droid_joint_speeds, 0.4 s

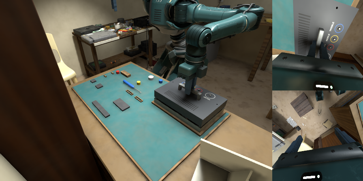R joints 139 52 -109 114 -55 97 -121, 357 -215 307, 0 0 -100, 0 100 0, 110. L joints 88 119 -89 102 -89 90 -82, 199 615 107, 0 0 -100, -91 -41 0, 13. Torso joints 358. Base. Camera 501 1058 477, -16 -80 -58, -97 24 -6

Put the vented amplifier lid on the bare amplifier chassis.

[0.00, 0.00, 0.00, 0.00, 0.00, 0.00, 0.00, 0.00, -0.01, -0.01, -0.06, 0.00, -0.01, -0.07, 0.00, 1.00, 0.000, 0.000, 0.000, 0.000]
